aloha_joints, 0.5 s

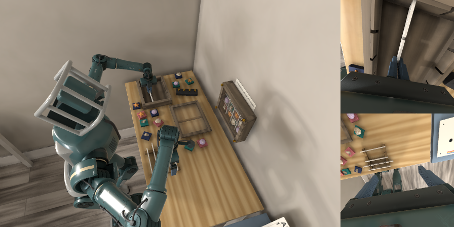R joints 131 53 -102 116 -59 98 -118, 358 -214 321, 0 0 -100, 0 -100 0, 110. L joints 78 80 -95 89 -90 73 99, 409 495 36, 0 -3 -100, 100 0 0, 5. Torso joints 353. Base. Camera 242 -619 1180, 17 60 -78, 96 -28 0
[1.368, 1.390, -1.663, 1.556, -1.574, 1.278, 1.731, 0.04, 2.283, 0.933, -1.788, 2.024, -1.038, 1.715, -2.058, 1.00, 0.353, 0.000, 0.000, 0.000]

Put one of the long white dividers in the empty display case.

[1.360, 1.388, -1.669, 1.571, -1.613, 1.262, 1.759, 0.00, 2.283, 0.931, -1.788, 2.023, -1.038, 1.715, -2.057, 1.00, 0.353, 0.000, 0.000, 0.000]
